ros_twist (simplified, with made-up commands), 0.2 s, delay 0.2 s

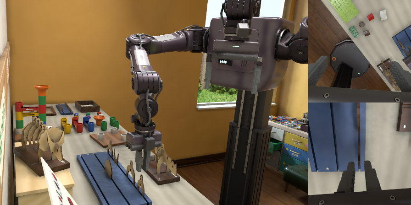R 513 -83 108, 0 0 -100, -97 25 0, 16. L 442 159 413, 0 0 -100, 50 -87 0, 110. Camera 1110 506 512, -71 -67 -21, -69 72 7

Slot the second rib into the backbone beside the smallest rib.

right_twist: {linear: {x: 0.003, y: -0.003, z: -0.050}, angular: {x: 0.00, y: 0.01, z: -0.03}}
right_gripper: {position: 0.016}
left_twist: {linear: {x: 0.000, y: 0.000, z: 0.000}, angular: {x: 0.00, y: 0.00, z: 0.00}}
left_gripper: {position: 0.110}
